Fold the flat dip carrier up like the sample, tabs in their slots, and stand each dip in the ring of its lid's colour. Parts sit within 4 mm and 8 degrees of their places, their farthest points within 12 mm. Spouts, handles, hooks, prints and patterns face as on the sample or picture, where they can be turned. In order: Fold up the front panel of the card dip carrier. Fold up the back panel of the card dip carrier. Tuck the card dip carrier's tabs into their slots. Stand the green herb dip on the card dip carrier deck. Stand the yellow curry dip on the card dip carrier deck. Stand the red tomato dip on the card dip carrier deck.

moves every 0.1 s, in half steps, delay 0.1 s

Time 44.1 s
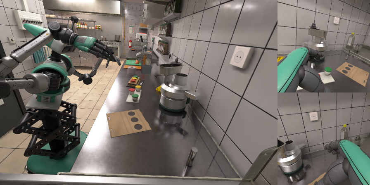C525 R458530416557568546577473443096t515488623i521606624m504606625r487607622l472604602e365555356 L445568532514556418408538510096t515512623i521394624m504394625r487393622l472396602e368622570

hold
B500497496
B501489485
B502479470
B502468456
B502459445
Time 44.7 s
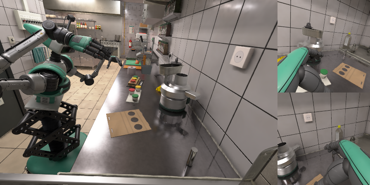C525 R457529399561568541572473436096t515488623i521606624m504606625r487607622l472604602e359555347 L453569516507556417409538517096t515512623i521394624m504394625r487393622l472396602e380622559

B502453437
B502450431
B502449428
B502450429
B502453434
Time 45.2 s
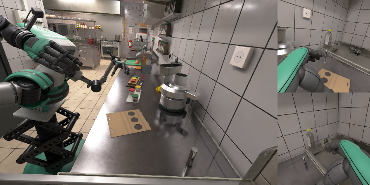C525 R445530343569568524554474420096t515488623i521606624m504606625r487607622l472604602e336555319 L471569457486556418417538541096t515512623i521394624m504394625r487393622l472396602e411622518

L498498502 B502457442
B502465452
B502474464
B501485478
hold
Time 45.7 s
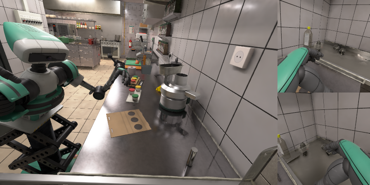C525 R430530310573568513540474412096t515488623i521606624m504606625r487607622l472604602e319555305 L474568418473556422424537554096t515512623i521394624m504394625r487393622l472396602e425622489

hold
hold
hold
hold
hold
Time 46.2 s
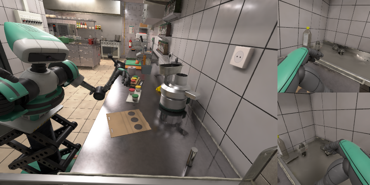C525 R430530311572568512540474412096t515488623i521606624m504606625r487607622l472604602e319555305 L474568419473556422424538553096t515512623i521394624m504394625r487393622l472396602e425622489

hold
hold
Rt501501500i500501500
Rt524515503i501509496m500505499r500501500
Rt552545494i502520490m500517497r499510496l499503498
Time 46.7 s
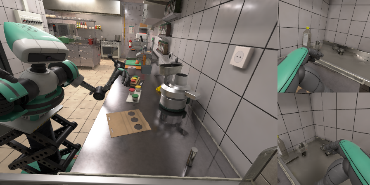C525 R430530311572568512540474412096t521491624i521607624m504607625r487607622l472604602e319555305 L474568419473556422424538553096t515512623i521394624m504394625r487393622l472396602e425622489

Rt557573475i505535476m500530490r498521491l496505496
Rt528588457i505531475m500537481r496525487l491512490
Rt493572458i503517484m501528481r496525482l489518483
Rt480542475m501514489
Rt484517490i500501498m500506494r499510490l496508491
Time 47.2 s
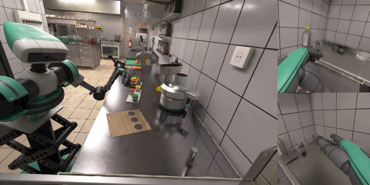C525 R430530311572568512540474412035t566597578i526642598m505651604r483640602l461620589e319555305 L474568419473556422424538553096t515512623i521394624m504394625r487393622l472396602e425622489

Rt491506498l499503496
Rt494503499l499502497
Lr500504501
Rt498502499 Li501500500m501500500r500524499l501512505
Li502500500m502500500r501557481l504543504
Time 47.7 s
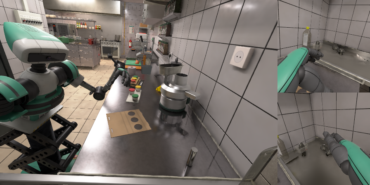C525 R430530311572568512540474412030t556603575i526643597m504654602r483644598l460621588e319555305 L474568419473556422424538553096t515512623i521394624m504394625r487402623l472399604e425622489

Li502500500r502559455l507562480
Rt498501500 Lr503537450l505549456
Rt496502500 Lr501510466l503521457
Lr501501487l500501476
Rt498501500 Lr500500495l500499493
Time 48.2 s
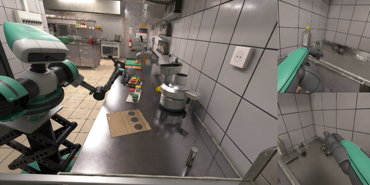C525 R430530311572568512540474412029t553605575i526643597m504654602r483644598l460621588e319555305 L474568419473556422424538553096t515512623i523394624m506394625r490460568l478462562e425622489

R504500501500498500500t502499500 L502500498t500497501i500507501m500504500l501499497
R520498505496492499500t501499500 L507506495502498500500t500491501i500512501m500509500
R541496510492482499500t501500500 L515512490506494501500t500489501i501514500m500512500
R570498520486472500500t501500500 L528520484510490501500t500489500i501512500m500512500
R591502530482462500500t500501500 L539526479512486502500t500489500i500512500m500512500
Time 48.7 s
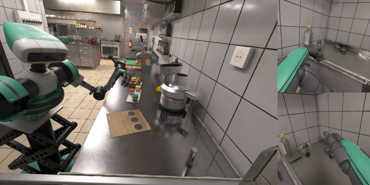C525 R436529313571568516548470418029t555604575i526643597m504654602r483644598l460621588e322555302 L476570417475558423423536552081t515502624i524409625m506404625r490460566l479461560e426621489

R604510540480456497500t501500500 L545532478514484502500t500487500i500513500m500512500
R607518547478452497500t499500500e594510464 L545534478514482502500t500486500i500512500m500512500
R600528548478452497500e580504476 L543534480514482500500t500488500i500506500m500512500
R594538549478452497500t497501500e553478495 L541534481516482500500t500490500i500505500m500510500
R590546554478452495500t498501500e546464504 L543534482516480502500t500497500i500504500m500505500
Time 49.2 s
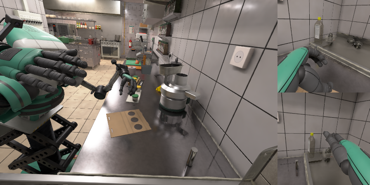C525 R465537326559574532579456457029t555604574i526643597m504654602r483644598l460621588e347553293 L490581411486569429414527543042t515482624i524425625m506425625r490460566l479461560e429618488

R585556560478450495500e554466505 L543536482516480502500t500497500i500503500m501503500
R577566561476448497500t502499500l500502497 L545538482518480500500t500500499i500501500
R569576560476448497500 L545540482520478501500t500491499i499504500m500505499r500499498l500500499
R557584558476448495500 L542540486520476501500t500498500i499500500m500501500r500499500l500501500
R547590559476446495500 L542542488520476501500t500494499i500503499m500503499r500500499l500500499
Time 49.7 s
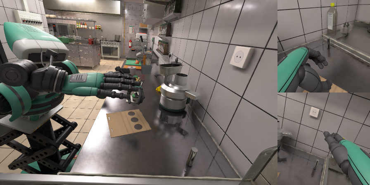C525 R485556343542582539587451509030t555604574i526643597m504654602r483644598l461621588e365547294 L503592407498580440406519529031t515476624i523430625m506430625r490460565l479461559e432615484

R535596557476444497500 L542542489522474501500t500502500i501498500m500498500r500500501l500500501
R527602554474442497500 L540544491524472503500
R518606549474440497500 L539546493524470503500t500503501
R509608542474440499500 L537546495528468502500
R497612534472438498500 L533546498530466502500e516474474
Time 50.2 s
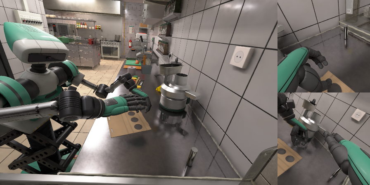C525 R490582355524590536569458559030t556604574i526643597m504654602r483644598l461621588e381552296 L514604405508590458401513509034t515478624i524428625m506428625r490460566l479461560e435612480

R493614525472436496500 L528546504532464504500e519462478
R488614513472436496500 L523542509532464504500e518464472
R486612502470436498500 L516536512532464502500e513472461
R485604492470438498500 L507528511530466502500e510478459
R486588484474446499500 L501520510526470501500
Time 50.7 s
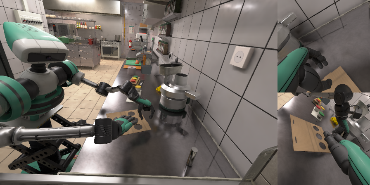C525 R486616358507598518515481597030t556604574i526643597m504654602r483645598l461621588e403560305 L520616409514599493404512476035t515478624i524428625m506428625r490460566l479461560e439603469

R490562485482462500500 L499514508520480503500
R494536487488476498500 L497506506512488502500
R497516494494488499500 L498502502506494501500
hold
R500498500498500500500
